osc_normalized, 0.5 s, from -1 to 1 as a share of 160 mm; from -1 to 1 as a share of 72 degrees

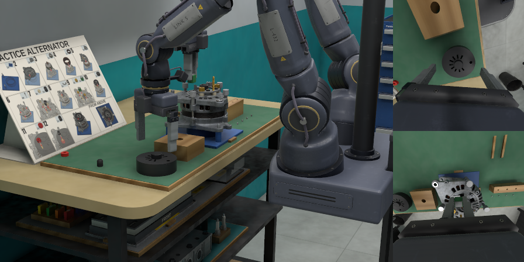R 456 18 186, 1 0 -100, 2 -100 0, 19. L 389 318 86, 0 0 -100, -94 35 0, 110. Base. Camera -387 1596 547, 44 -85 -28, -89 -46 1

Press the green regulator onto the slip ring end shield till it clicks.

[-0.033, 0.021, -0.093, 0.002, 0.003, 0.005, 1.00, 0.000, 0.000, 0.000, 0.000, 0.000, 0.000, -0.99, 0.000, 0.000, 0.000]
